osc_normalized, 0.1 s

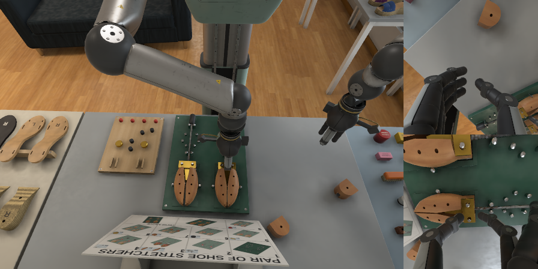R 428 7 65, 2 0 -100, -100 -1 -2, 25, tips 0 -22 145, 23 102 129, 0 21 147, -23 100 131. L 373 327 137, 0 0 -100, 77 -63 0, 15, tips 0 17 145, 23 -16 147, 0 -15 147, -23 -15 147. Base. Camera 814 -42 775, -57 -5 -82, -5 100 -2

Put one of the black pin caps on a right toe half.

[-0.049, -0.110, 0.040, 0.000, 0.007, -0.025, 0.59, 0.000, 0.000, 0.000, 0.000, 0.000, 0.000, 0.000, 0.000, 0.000, 0.000, 0.000, 0.000, 0.000, 0.000, 0.000, 0.000, 0.000, 0.000, 0.77, 0.000, 0.000, 0.000, 0.000, 0.000, 0.000, 0.000, 0.000, 0.000, 0.000, 0.000, 0.000, 0.000, 0.000, 0.000]
